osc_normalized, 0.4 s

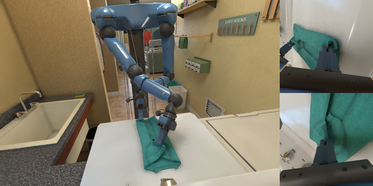R 636 18 989, 42 -47 -77, -39 68 -62, 3. L 393 -52 970, 76 -9 -64, -64 0 -76, 3. Base. Camera 1113 -103 1478, -91 7 -40, 11 99 -7

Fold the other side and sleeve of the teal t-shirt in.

[-0.007, 0.019, -0.017, 0.003, -0.003, 0.003, 0.57, 0.001, 0.011, -0.001, 0.000, 0.000, 0.000, 0.63, 0.000, 0.000, 0.000]
